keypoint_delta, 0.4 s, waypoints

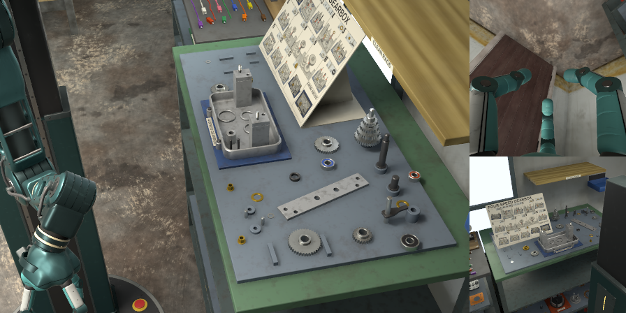R -307 974 649, 18 90 -39, 94 -4 34, 53, tips 0 -35 153, 30 17 152, -30 17 152. Base. Camera 1941, -1 66 75, 100 1 0

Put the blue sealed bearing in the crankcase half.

R501499503496500497504500500t500500500i500501500m500501500 B506500521
